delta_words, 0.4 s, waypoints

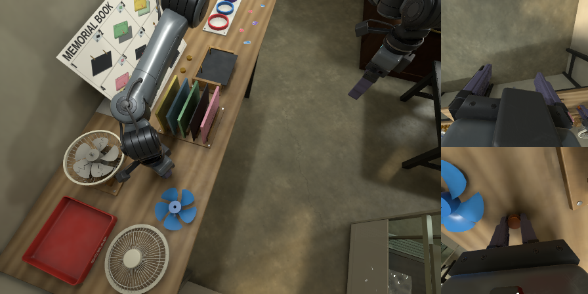R -173 654 209, 0 100 0, -79 0 61, 27. L 407 470 410, 0 100 0, -65 0 -76, 94. Base. Camera 1490, 1 91 41, 100 -1 0

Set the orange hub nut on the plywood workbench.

R right 0 open 25 L right 0 B500500500
